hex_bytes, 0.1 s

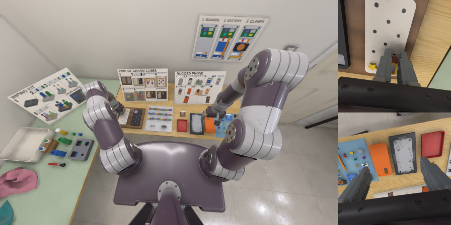R 265 658 312, 0 100 0, -100 0 6, 94. L -415 857 466, 1 100 0, -100 1 8, 16. Base. Camera 1709, 0 88 48, 100 0 0

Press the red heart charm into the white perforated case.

800800800800800800000800800800800800800FFF800800800
